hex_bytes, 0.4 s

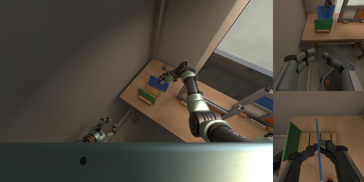R 165 730 489, -46 85 26, 53 3 85, 0, tips 0 -8 144, 12 7 146, -12 7 146. L -142 709 179, 45 62 64, 78 6 -62, 18, tips 0 18 145, 12 -17 146, -12 -17 146. Base. Head 0 61. Camera 1684, 0 87 48, 100 0 0

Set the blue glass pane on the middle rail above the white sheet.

6AD7193A09EB7D96CBFFF8008008008008008008008008008028057FF800800800DB9800800800800800800800800800800800800800800
